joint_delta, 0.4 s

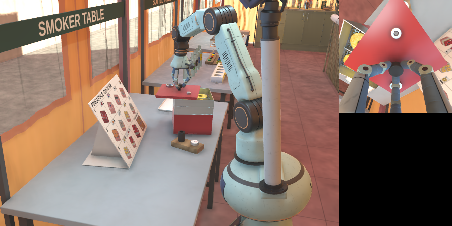R joints 53 24 84 7 67 -73, 324 -422 269, 0 0 -100, 95 31 -1, 26, tips 0 -19 146, 18 11 146, -20 12 147. Torso joints 270. Base. Camera 41 1245 785, 18 -91 -37, -98 -20 2

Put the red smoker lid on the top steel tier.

R564627306499569356486t500518491i478489487m524486486 B500500500
